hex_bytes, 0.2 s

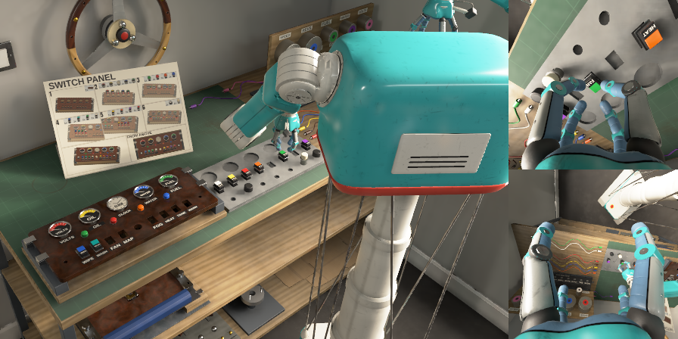R 536 639 1440, 0 100 0, -100 0 -9, 126, tips 0 -73 123, 72 0 123, 0 72 123, -72 0 123. L 160 1038 1459, 1 100 1, -76 1 -65, 34, tips 0 24 123, 24 0 123, 0 -24 123, -24 0 123. Base. Camera 1111, 4 62 79, 100 -6 0

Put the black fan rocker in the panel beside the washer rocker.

8008008008008008000008008008008008008008008008008008008007EC7FB8A77F1804800BA4800800800800800800800800800800800800800800800
